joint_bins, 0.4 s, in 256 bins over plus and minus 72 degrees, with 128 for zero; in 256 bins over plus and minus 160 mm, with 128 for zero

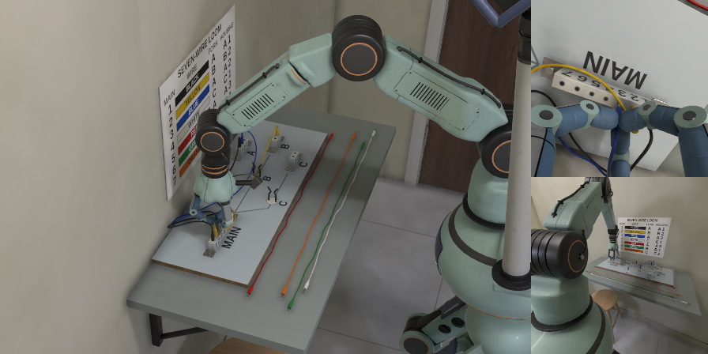R joints -17 45 79 -3 49 -63, 548 177 60, -1 0 -100, 13 99 0, 2, tips 0 -10 133, 7 4 131, -8 5 133. Torso joints 274. Base. Camera -9 1444 1254, 26 -75 -61, -94 -34 2

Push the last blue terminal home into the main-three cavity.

128 130 128 128 125 128 12 128 134 122 120 123 119 136 123 119 128 128 128 128
